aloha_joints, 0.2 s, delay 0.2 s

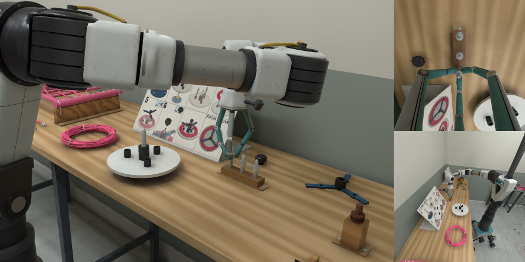R joints 81 53 -83 88 -97 87 79, 562 -268 65, 0 0 -100, -71 70 0, 13, tips 0 -14 199, 10 6 199, -11 6 199. Torso joints 340. Camera -394 -666 522, 83 44 -35, 48 -88 2
[1.414, 0.930, -1.452, 1.537, -1.699, 1.524, 1.377, 0.07, 0.000, -0.014, 0.199, 0.010, 0.006, 0.199, -0.011, 0.006, 0.199, 0.340]

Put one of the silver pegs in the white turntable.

[1.540, 0.902, -1.425, 1.626, -1.624, 1.660, 1.488, 0.00, 0.000, -0.003, 0.194, -0.005, -0.003, 0.193, 0.005, -0.003, 0.193, 0.339]
